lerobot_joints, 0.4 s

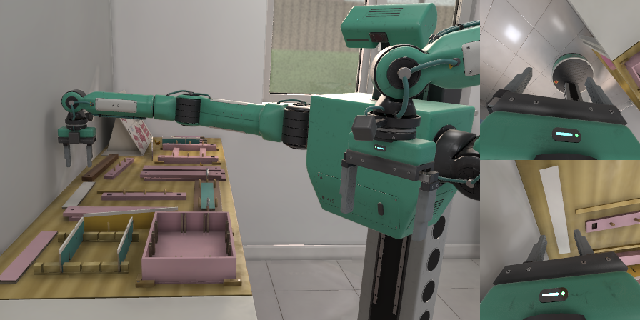R joints 92 73 -88 42 -93 93 -88, 513 -836 114, 0 0 -100, -83 55 0, 57. L joints -21 135 38 123 130 -75 51, 433 251 275, 0 0 -100, 0 -100 0, 110. Torso joints 519. Base. Camera 964 573 506, -61 -75 -25, -78 62 4
{"right_j1.pos": 91.9, "right_j2.pos": 73.2, "right_j3.pos": -87.5, "right_j4.pos": 42.2, "right_j5.pos": -92.8, "right_j6.pos": 93.4, "right_j7.pos": -87.6, "right_grip.pos": 52, "left_j1.pos": -21.2, "left_j2.pos": 135.1, "left_j3.pos": 38.3, "left_j4.pos": 122.8, "left_j5.pos": 130.0, "left_j6.pos": -75.2, "left_j7.pos": 51.1, "left_grip.pos": 100, "t1.pos": 518.7, "forward.pos": 0.0, "left.pos": 0.0, "turn_left.pos": 0.0}

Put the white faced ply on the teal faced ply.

{"right_j1.pos": 87.9, "right_j2.pos": 72.7, "right_j3.pos": -87.5, "right_j4.pos": 41.2, "right_j5.pos": -90.7, "right_j6.pos": 89.9, "right_j7.pos": -88.1, "right_grip.pos": 52, "left_j1.pos": -21.3, "left_j2.pos": 135.2, "left_j3.pos": 38.3, "left_j4.pos": 122.7, "left_j5.pos": 130.0, "left_j6.pos": -75.2, "left_j7.pos": 51.1, "left_grip.pos": 100, "t1.pos": 518.6, "forward.pos": -0.1, "left.pos": -0.1, "turn_left.pos": 0.0}
